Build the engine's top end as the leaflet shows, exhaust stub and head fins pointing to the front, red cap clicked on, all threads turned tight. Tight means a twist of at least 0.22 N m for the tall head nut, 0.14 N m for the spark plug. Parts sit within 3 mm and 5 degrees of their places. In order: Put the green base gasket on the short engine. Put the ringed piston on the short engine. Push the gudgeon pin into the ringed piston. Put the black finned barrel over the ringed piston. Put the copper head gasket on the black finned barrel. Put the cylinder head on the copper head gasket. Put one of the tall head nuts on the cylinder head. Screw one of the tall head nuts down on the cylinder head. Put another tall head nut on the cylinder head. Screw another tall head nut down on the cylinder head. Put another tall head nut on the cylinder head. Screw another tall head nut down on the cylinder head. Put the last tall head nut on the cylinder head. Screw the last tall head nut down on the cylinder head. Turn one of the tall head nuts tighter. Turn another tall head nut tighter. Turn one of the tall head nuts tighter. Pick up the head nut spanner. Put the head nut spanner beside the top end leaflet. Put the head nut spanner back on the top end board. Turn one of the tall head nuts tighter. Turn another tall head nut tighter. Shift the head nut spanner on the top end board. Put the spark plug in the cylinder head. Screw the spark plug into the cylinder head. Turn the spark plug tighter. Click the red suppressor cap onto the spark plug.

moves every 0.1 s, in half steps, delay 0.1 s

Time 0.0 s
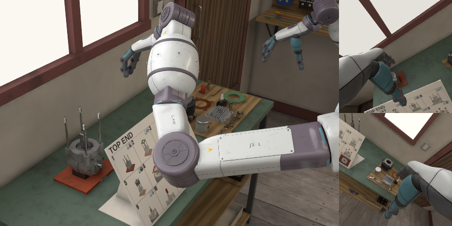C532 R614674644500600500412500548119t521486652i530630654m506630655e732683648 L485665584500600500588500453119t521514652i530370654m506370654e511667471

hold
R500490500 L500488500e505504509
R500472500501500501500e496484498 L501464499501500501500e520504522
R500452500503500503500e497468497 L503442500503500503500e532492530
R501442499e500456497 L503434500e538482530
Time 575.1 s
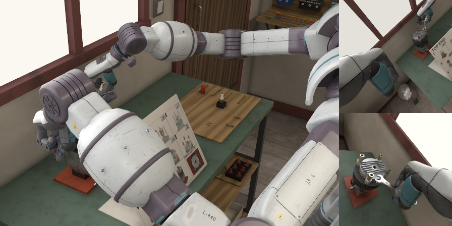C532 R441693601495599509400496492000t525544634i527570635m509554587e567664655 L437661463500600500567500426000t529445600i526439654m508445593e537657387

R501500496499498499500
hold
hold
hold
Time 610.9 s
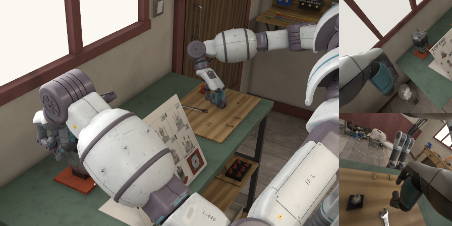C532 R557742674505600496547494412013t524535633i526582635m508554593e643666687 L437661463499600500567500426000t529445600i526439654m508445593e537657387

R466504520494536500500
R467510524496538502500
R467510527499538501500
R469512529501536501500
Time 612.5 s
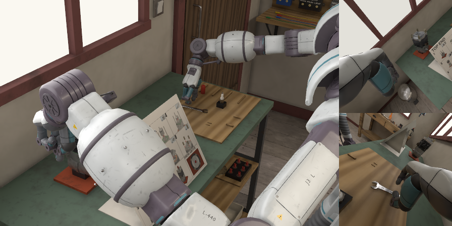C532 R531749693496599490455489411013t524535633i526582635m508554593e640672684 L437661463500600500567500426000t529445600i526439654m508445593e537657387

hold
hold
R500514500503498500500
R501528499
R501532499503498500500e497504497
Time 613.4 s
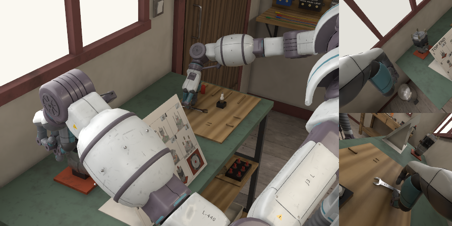C532 R532756693496600492456491411013t524535633i526582635m508554593e639673683 L437661463500600500567500426000t529445600i526439654m508445593e537657387

hold
hold
R500502500
hold
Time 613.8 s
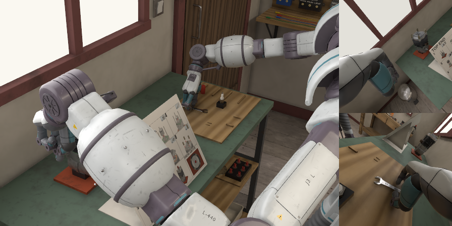C532 R532757693496600492456491411013t524535633i526582635m508554593e639674683 L437661463500600500567500426000t529445600i526439654m508445593e537657387

R500504500
hold
R500504500
hold
R500504500
hold
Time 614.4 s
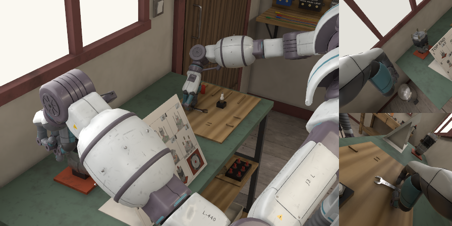C532 R532757694496600493456491411013t524535633i526582635m508554593e639674683 L437661463500600500567500426000t529445600i526439654m508445593e537657387

hold
R500504500
Rt500499501
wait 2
Rt500503501i500497500
Rt500504501i501495500
hold
Rt500503500i501495500
R499502499i500495500
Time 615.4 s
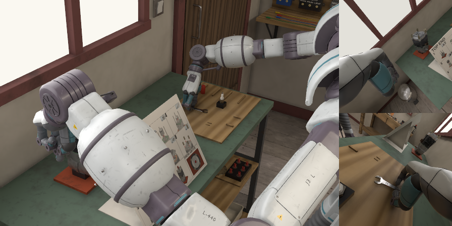C532 R532757694496600493456492411008t524538633i526578635m508554593e639674683 L437661463500600500567500426000t529445600i526439654m508445593e537657387

Ri500495500
Rt500502500i500495500
R500502500t500503500i501495500
Rt500504500i501495500
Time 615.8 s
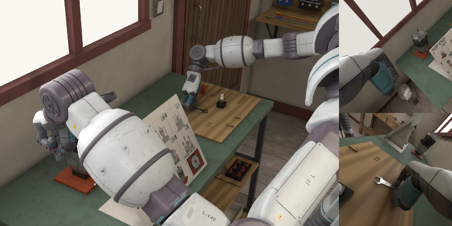C532 R532757693496600493456491411003t524540633i527572635m508554593e639674683 L437661463500600500567500426000t529445600i526439654m508445593e537657387

Rt500504501i500499500
Rt500500499i500499499
Rt500501499i500497498m500500497
R500504500m500499496
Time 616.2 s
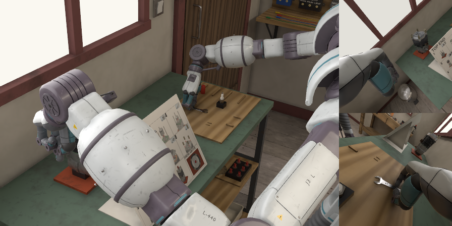C532 R532757694496600492456491411000t524542633i527570636m508554593e639674683 L437661463500600500567500426000t529445600i526439654m508445593e537657387

Rt501503500i501496499
Rm500500496
Rm501500496
hold
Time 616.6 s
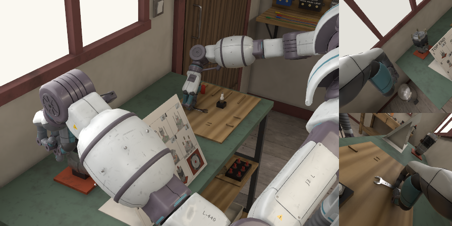C532 R532757693496600492456491411000t524542633i528570636m508554588e639674683 L437661462499600500567500426000t529445600i526439654m508445593e537657387

Rm500501497
hold
R500500500
R500498500
R501496501
R501492501
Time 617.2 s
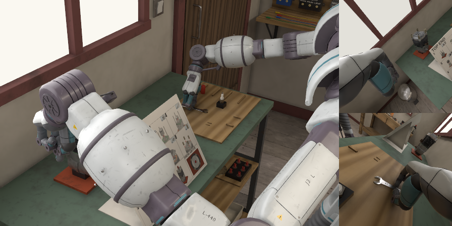C532 R532757693496600492456491411000t524542633i528570636m508555584e639674683 L437661463500600500567500426000t529445600i526439654m508445593e537657387

R500488500
R500486500
R500486500
R500486500
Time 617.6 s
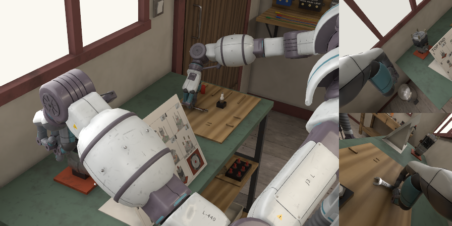C532 R532755694496600493456491411000t524542634i528569636m508555584e640673683 L437661463499600500567500426000t529445600i526439654m508445593e537657387

R500490500
hold
hold
hold
